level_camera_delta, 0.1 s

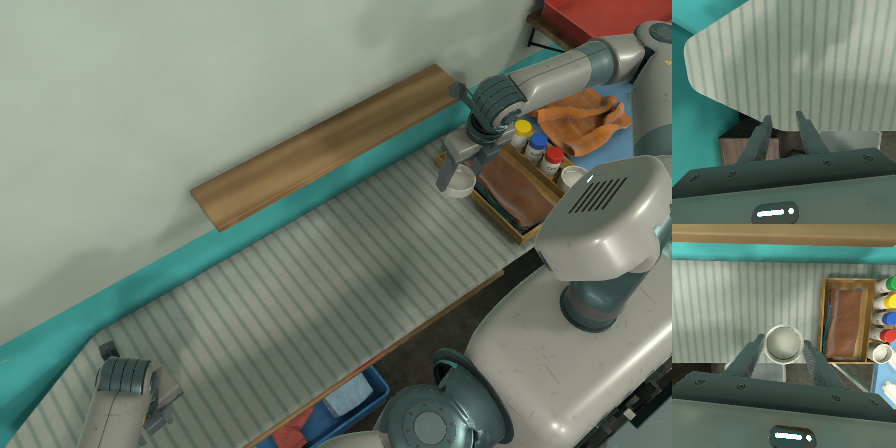R 267 1074 861, -8 99 15, 88 0 47, 71. L -300 1180 380, -7 99 8, 72 0 69, 45. Base. Camera 1312, 1 82 57, 100 -2 0

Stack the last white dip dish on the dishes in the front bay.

R550514526500501500496 L500500500500500500500 B500500500
